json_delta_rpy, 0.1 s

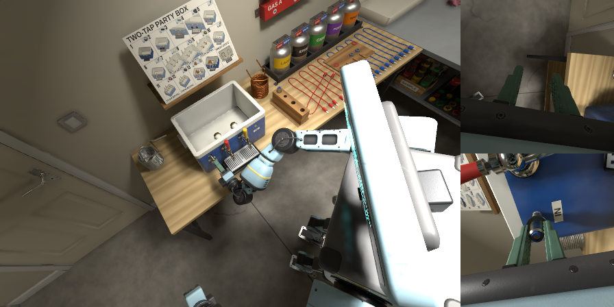R 620 -81 158, 89 -46 2, 2 -1 -100, 20. L 404 410 307, 48 10 -87, 74 -58 34, 41. Base. Camera 234 216 1079, 33 -35 -87, -89 -44 -16

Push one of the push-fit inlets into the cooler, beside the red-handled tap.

{"right": {"position": {"x": 1.8, "y": -1.4, "z": -0.2}, "grip": 0.00}}
